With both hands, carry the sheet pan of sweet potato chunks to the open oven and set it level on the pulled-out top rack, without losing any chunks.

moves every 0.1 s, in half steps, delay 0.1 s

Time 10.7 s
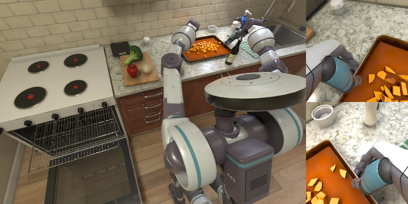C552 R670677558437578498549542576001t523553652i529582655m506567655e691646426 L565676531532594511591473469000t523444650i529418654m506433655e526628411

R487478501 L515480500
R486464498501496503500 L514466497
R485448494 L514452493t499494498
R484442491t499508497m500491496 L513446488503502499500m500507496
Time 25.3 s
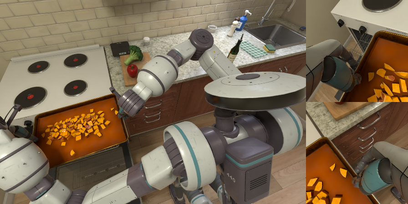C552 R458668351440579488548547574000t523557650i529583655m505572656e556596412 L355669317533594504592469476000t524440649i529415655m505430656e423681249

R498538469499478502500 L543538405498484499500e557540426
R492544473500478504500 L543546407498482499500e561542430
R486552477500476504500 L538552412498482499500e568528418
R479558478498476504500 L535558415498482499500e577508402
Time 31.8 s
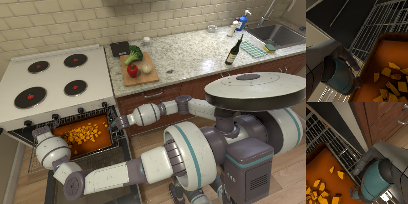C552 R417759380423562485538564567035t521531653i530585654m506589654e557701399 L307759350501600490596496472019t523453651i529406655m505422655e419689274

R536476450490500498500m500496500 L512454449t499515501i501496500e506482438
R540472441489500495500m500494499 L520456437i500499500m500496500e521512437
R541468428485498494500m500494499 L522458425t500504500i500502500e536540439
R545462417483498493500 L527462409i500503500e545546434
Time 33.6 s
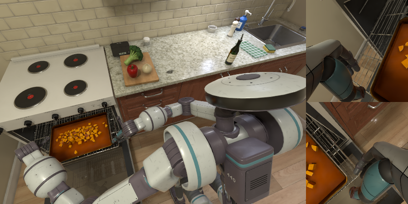C552 R436745349427562472542574553033t521531653i530585654m506585654e562707399 L316742317502600490596496472042t522473653i530410655m506410655e431694245

done
